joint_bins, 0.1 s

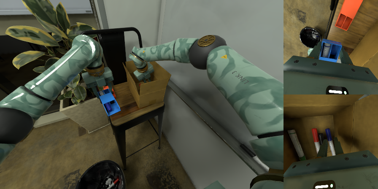R joints 121 17 -126 59 -111 91 3, 706 -251 831, 16 -35 -92, 13 -92 38, 22. L joints 97 3 -60 66 122 -143 -56, 619 23 885, 3 1 -100, 21 -98 0, 55. Torso joints 168. Base. Head -21 43. Camera 226 -29 1204, 68 -26 -68, -35 -94 0

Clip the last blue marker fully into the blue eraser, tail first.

125 129 128 127 127 125 129 50 128 128 128 128 128 128 128 103 128 128 128 128 128 128
